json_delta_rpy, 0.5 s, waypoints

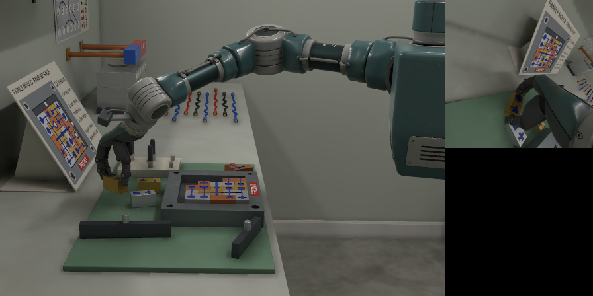R 697 -62 934, 1 -1 -100, 88 -48 2, 50, tips 15 14 124, 24 79 125, 7 79 125, -9 40 57, -21 40 52. Base. Camera 162 1100 1382, 23 -93 -29, -97 -24 2

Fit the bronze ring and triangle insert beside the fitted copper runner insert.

{"arm": {"position": {"x": -90.9, "y": -55.4, "z": 31.4}, "rotation": {"roll": 0.1, "pitch": 0.5, "yaw": 16.0}, "grip": 0.36, "thumb": {"thumb_x": 3.0, "thumb_y": 30.0, "thumb_z": -7.0}, "index": {"index_x": -1.5, "index_y": -15.3, "index_z": -2.3}, "middle": {"middle_x": -0.6, "middle_y": -14.5, "middle_z": -3.5}, "ring": {"ring_x": -0.6, "ring_y": 2.6, "ring_z": -1.5}, "little": {"little_x": -0.1, "little_y": 1.3, "little_z": -1.3}}, "base": {"forward": -0.1, "left": 0.0, "turn_left": 0.0}}
